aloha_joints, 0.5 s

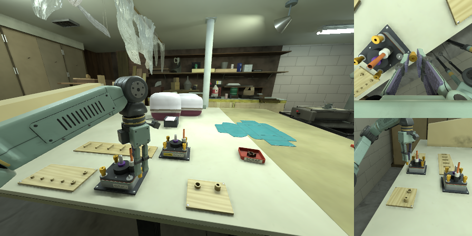R joints -57 121 58 102 50 109 8, 597 -43 115, 0 0 -100, -93 -36 0, 18. Torso joints 599. Base. Camera 243 -35 376, 89 -36 -28, -37 -93 0
[-1.002, 2.116, 1.014, 1.783, 0.875, 1.907, 0.133, 0.15, 0.599, 0.000, 0.000, 0.000]

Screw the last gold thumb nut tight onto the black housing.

[-1.025, 2.113, 1.066, 1.711, 0.921, 1.916, -0.559, 0.10, 0.600, 0.000, 0.000, 0.000]
